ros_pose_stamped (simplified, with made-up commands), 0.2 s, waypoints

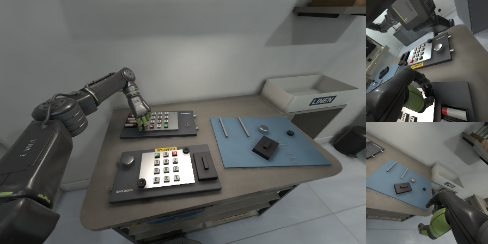R 352 -384 235, -1 0 -100, 100 0 -1, 28, tips 15 17 124, 15 77 125, 6 43 74, -10 40 66, -21 39 60. L 527 291 47, 0 -1 -100, 70 72 -1, 18, tips 16 -30 124, 24 -63 126, 5 -63 125, -10 -43 56, -22 -42 51. Base. Head 10 41. Camera 105 14 470, 75 14 -65, 18 -98 0
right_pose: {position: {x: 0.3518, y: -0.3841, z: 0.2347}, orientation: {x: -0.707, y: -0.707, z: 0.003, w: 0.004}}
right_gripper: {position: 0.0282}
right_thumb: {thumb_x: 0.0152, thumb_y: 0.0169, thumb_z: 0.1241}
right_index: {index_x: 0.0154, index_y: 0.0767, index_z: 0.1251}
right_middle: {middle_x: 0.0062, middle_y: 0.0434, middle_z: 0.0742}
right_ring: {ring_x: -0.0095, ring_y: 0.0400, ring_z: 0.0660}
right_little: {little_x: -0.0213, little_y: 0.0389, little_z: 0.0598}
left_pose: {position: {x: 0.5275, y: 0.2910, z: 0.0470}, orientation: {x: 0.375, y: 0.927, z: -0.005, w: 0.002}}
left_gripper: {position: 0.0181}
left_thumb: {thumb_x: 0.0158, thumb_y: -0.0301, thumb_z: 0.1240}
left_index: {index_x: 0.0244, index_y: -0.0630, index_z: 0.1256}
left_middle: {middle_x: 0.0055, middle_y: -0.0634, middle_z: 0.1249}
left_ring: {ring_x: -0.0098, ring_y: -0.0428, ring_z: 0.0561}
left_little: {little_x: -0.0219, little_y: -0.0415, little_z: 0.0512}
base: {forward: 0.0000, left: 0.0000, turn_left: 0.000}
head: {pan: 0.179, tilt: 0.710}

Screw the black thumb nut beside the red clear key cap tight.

right_pose: {position: {x: 0.3517, y: -0.3843, z: 0.2347}, orientation: {x: -0.707, y: -0.707, z: 0.002, w: 0.005}}
right_gripper: {position: 0.0284}
right_thumb: {thumb_x: 0.0153, thumb_y: 0.0168, thumb_z: 0.1245}
right_middle: {middle_x: 0.0062, middle_y: 0.0434, middle_z: 0.0745}
right_ring: {ring_x: -0.0095, ring_y: 0.0400, ring_z: 0.0661}
right_little: {little_x: -0.0215, little_y: 0.0389, little_z: 0.0601}
left_pose: {position: {x: 0.5276, y: 0.2904, z: 0.0469}, orientation: {x: 0.504, y: 0.864, z: -0.002, w: -0.002}}
left_gripper: {position: 0.0033}
left_thumb: {thumb_x: 0.0148, thumb_y: -0.0471, thumb_z: 0.1190}
left_index: {index_x: 0.0225, index_y: -0.0520, index_z: 0.1226}
left_middle: {middle_x: 0.0065, middle_y: -0.0554, middle_z: 0.1219}
left_ring: {ring_x: -0.0107, ring_y: -0.0426, ring_z: 0.0555}
left_little: {little_x: -0.0215, little_y: -0.0415, little_z: 0.0512}
base: {forward: 0.0000, left: -0.0001, turn_left: 0.000}
